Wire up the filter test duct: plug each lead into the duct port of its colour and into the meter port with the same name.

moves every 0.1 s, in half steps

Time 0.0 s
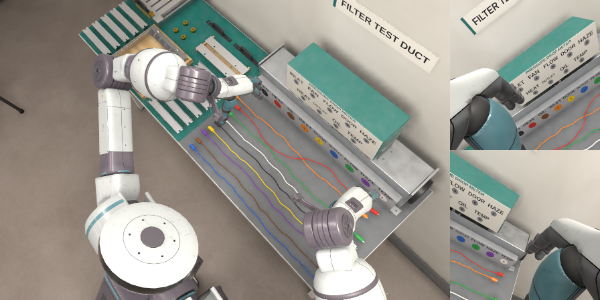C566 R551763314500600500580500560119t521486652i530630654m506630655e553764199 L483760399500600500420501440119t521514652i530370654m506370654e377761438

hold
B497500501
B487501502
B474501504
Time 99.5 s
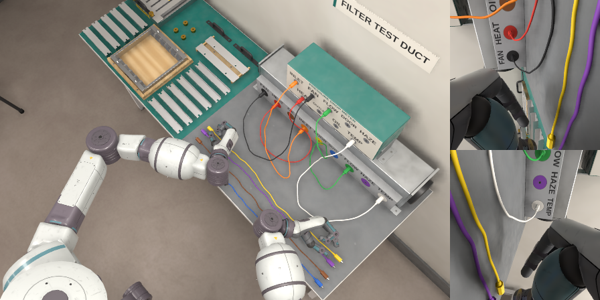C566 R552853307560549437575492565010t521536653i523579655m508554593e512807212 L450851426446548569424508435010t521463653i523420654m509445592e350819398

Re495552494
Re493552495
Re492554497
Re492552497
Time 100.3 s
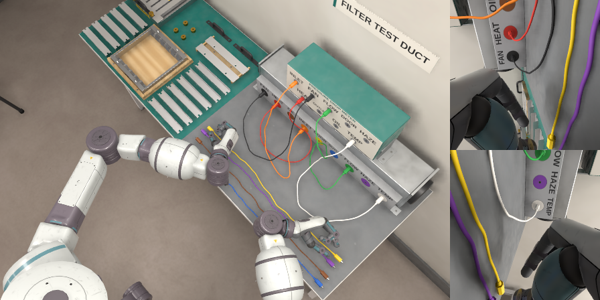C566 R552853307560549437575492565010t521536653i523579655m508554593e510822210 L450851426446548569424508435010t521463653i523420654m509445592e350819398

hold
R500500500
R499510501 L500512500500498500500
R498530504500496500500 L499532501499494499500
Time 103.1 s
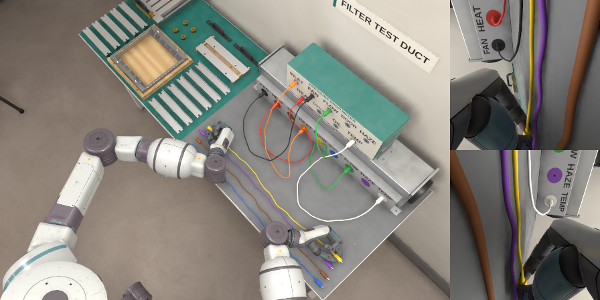C566 R557863302562549439573491567000t520543653i524572656m508554591e509826203 L445862432443548567427508432000t520457653i524428655m509446590e345823399

Rm500500496 Lt503480493m500500496
Rt503521493i504477491m500500496 Lt503480493i504523491m500500496
Rt503520493m500500496 Lm500500496
Rm500500496 Lm500500496
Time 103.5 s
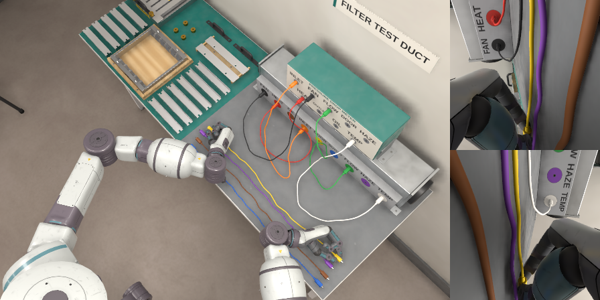C566 R557863302562549439573491567000t520544653i524572655m508555585e509827203 L445862432443548567427508432000t520456653i524428655m509446585e345823399

hold
Rm500500496 Lm500500496
R499500501 L503500497
R497490506t504520493m500500496 L507488493499502501500
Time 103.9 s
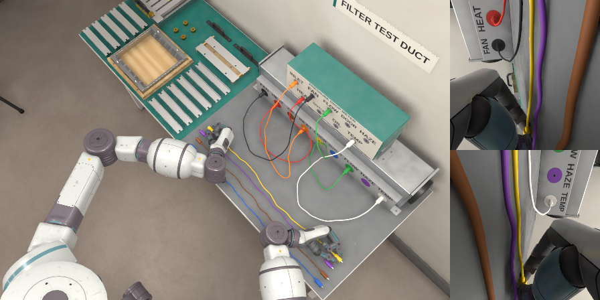C566 R557863302562549439573491567000t520544653i524572655m508555581e509827203 L445862431443548567427508432000t520456653i524428655m509446580e345823399

R491476511499496501500i504478492m500501497 L514470485500506503500i504522492m500499498
R485462516500494500500t503513496i502485495 L521452476500510503500t504487496i503516495
R479452522500490500500t503509498i501489497 L530446465500516506500t503491498i502511497m500499498e515472502
R477446531499484501500 L541448455500524508500m500499499e515468502
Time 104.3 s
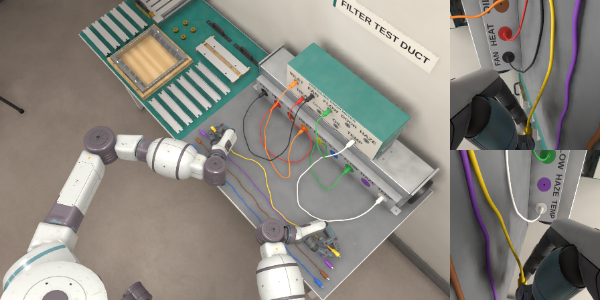C566 R553855306566548442569491571001t520543653i524572656m508556579e510824205 L450852426448546572421505440001t520458653i525428656m509444578e347820399

R475440541499478501500 L548456449501532510500e517470501
R475442547497472500500 L549468447499536511500e511478501
R476444548499468499500 L549474450499536511500t503488497i502512496e511480501
R481450547500466500500t503512497i502488496 L548480451501536513500t503486496i502514495e508482500
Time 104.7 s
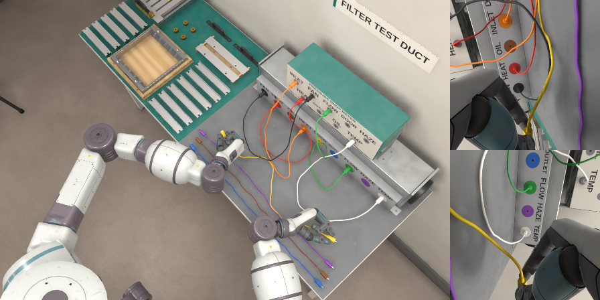C566 R549843316576547456553493584001t520543653i524572656m508556579e511819205 L461845416464542583408498461001t520458653i525428656m509444578e350814399

R482454546499466501500t503514496i502486495 L548482452501538513500t503484495i502517494e508480500
R484456544499468501500t504516495i503484494 L546484453499538511500t503482494i502518493
R482456546499468501500t504519494i503482493e505472490 L545484454499536511500t504479493i503520492
R483456547500466500500t504521493i503480492 L545482454499536511500t504478493i504522492
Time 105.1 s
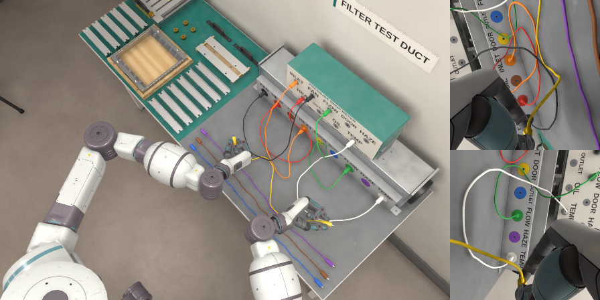C566 R545833327584547474532494594000t520543653i524571655m508556579e512813204 L472841406484539591401489487000t520457653i524429655m509444578e352811399

R485458546500466500500t504522493i503479492 L546482453499538511500
R485458543499466501500i504479492 L546484456499538511500e506478500
R485456543499466501500 L546482456499536511500i503522491e510474499
R485456546500466500500 L546480456499536511500e510474499
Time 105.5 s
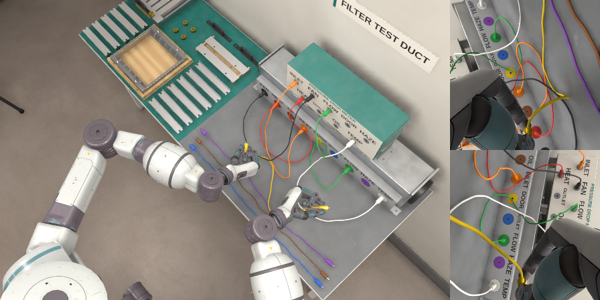C566 R542824337588547494509496600000t520543653i525571655m508556579e512809202 L483838396504538592403480513000t520457653i524429655m509444578e354806399

R486458545500466500500 L546482456499538511500
R486458545499466501500 L546482456501538513500
R488456546499466501500 L548482457501538513500
R488456546499466501500e501470501 L548480457499538511500
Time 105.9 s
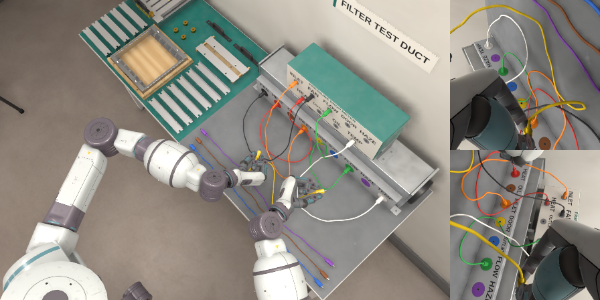C566 R539816346587547512488497599000t520543653i526571655m508556579e513804202 L492834388523538589410472535000t520457653i524429655m509444578e357802398

R488458543499466501500e501468501 L546482461498536513500
R488456543499466501500e501468504 L549486464498536513500
R489460548499466501500e499470511 L557492473499538511500e523470493
R499460552499466501500t505521492e499468517 L566502492499536511500
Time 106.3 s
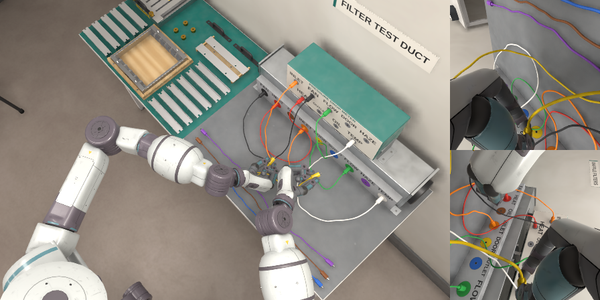C566 R536807358581548534462499592000t520543653i526571655m508556579e513798204 L505831379544541579428464559000t520457653i524429655m509444578e361796397

R507460558500468500500e499466525 L573514515499532511500
R522464566500468500500e498468540 L576534542500524508500
R537470571499470501500 L578542562498514504500
R551478572499476501500 L576548569499508501500
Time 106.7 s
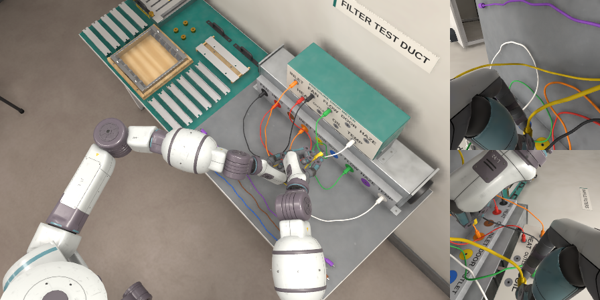C566 R541799372572549550443500582000t520544653i526571655m508556579e512791212 L522837388553544572439461569000t520457653i524429655m509444578e369795394

R559486568500482500500 L574548568
R562492560500488500500t506521493 L573548566e558522472
R558496553500492500500 L572544559e560518468
R550502541500494500500 L564540547
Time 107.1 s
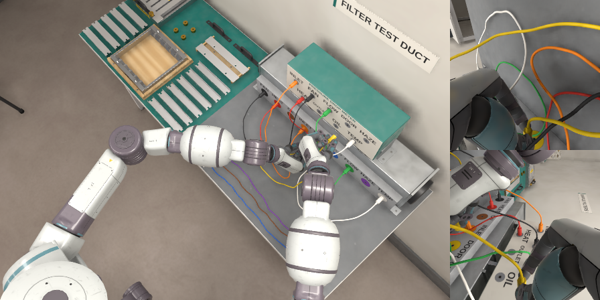C566 R553798385567549556436500577000t520543653i526571655m508556579e510791227 L537846400554544571440461570000t520457653i524429655m509444578e381799388

R541504533500496500500 L551538532
R534502526501496499500 L538530512
R522498518 L524520497
R510500508 L512510495
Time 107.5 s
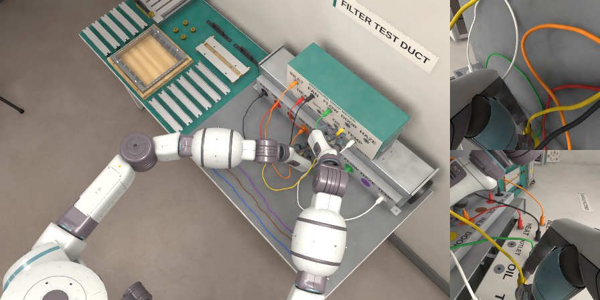C566 R559798390565549558434499575000t520543653i526571655m508556579e508793236 L544852402554544571440461570000t520457653i524429655m509444578e390803383

R501498501t506517495i502483494 Lt503485496i503516495
Rt505511497i500489496 L499500501t503489497i502511496
Rt505510498i500490497
Li502512496
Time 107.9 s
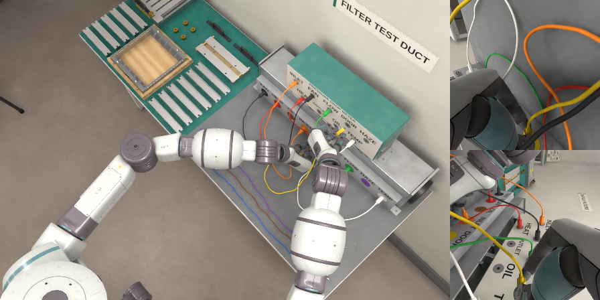C566 R559798390566549558434500575001t523542654i524572655m508556579e508793236 L544852402554544572440461570001t520458653i524428655m509444578e390804383

Rt502511497i501490497
hold
hold
hold
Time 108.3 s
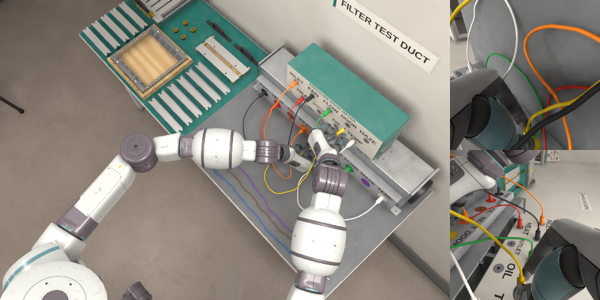C566 R559798390566549558434500575001t523543654i524572656m508556579e508793236 L544852402554544572440461570001t520457653i525428655m509444578e390804383

R507498505499494501500 L503502503501498499500
R511496509499488501500e494498527 L507502505503496497500
R512498511t500510497 L508502506
R509500510 L508502506
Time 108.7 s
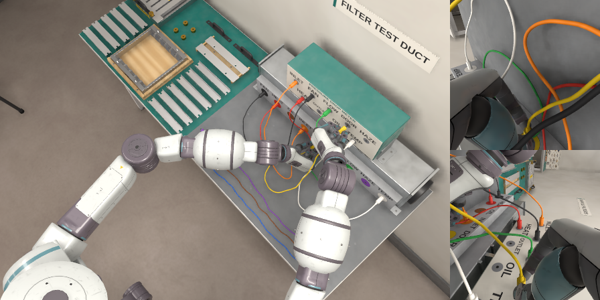C566 R561798392562549561430500572001t523542654i524572656m508556579e507793240 L546852404553543573438461568001t520457653i525428655m509444578e391804382

R510502508 L510500508
R511502509 L510500508500498500500
L508500506
Rt499512496i502487495 L504502504
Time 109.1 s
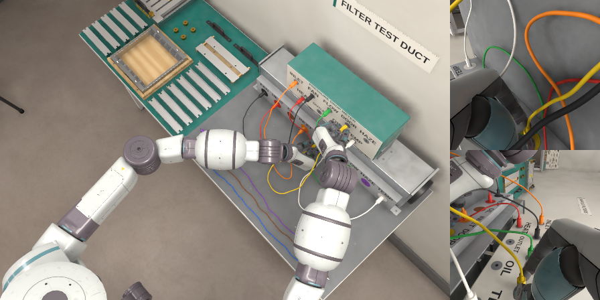C566 R562797393562549561430499572001t523543653i524572655m508556579e506794242 L547852405553543574437461567001t520457653i525428655m509444578e393805381

R506504503499500499500t499515496i503485495 Lt502486496i502514495
Rt499517495i503483494 Lt502484495i502517494
Rt500519494i503481493 Lt502482495i502519494
Rt500521493i503479492 Lt503480494i503520493
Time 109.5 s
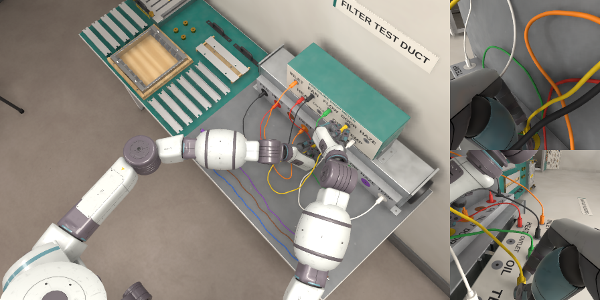C566 R562798393562549561430500572000t523543653i524572655m508556579e506794242 L547852405553543574437461567001t520457653i524429656m509444578e393805381

Rt501525490i505474489 Lt504475491i505526490m500500501
R505504506500502500500t502532486i506468485 L504504507500502500500t505466486i506534484
R507504507500506500500t502533486i507467484 L505504509500504500500t506465485i507535483
R508506509500506500500 L507504510
